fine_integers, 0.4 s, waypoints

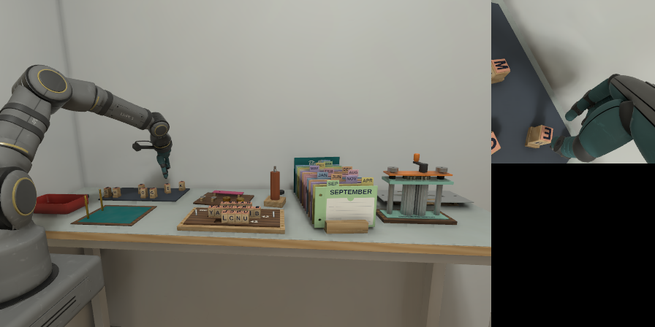R 613 -61 77, 3 -8 -100, 96 29 1, 13, tips 13 21 104, 13 58 106, 5 36 62. Base. Camera -308 -474 292, 98 12 -18, 12 -99 -2
61281,-6088,7682,18245,24704,-693,1323,1276,2098,10441,1322,5757,10581,482,3606,6207,0,0,0

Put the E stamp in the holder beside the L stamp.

61268,-6202,6725,12617,28690,-3,1355,1295,2087,10442,1314,5712,10575,474,3612,6225,-2,0,-1
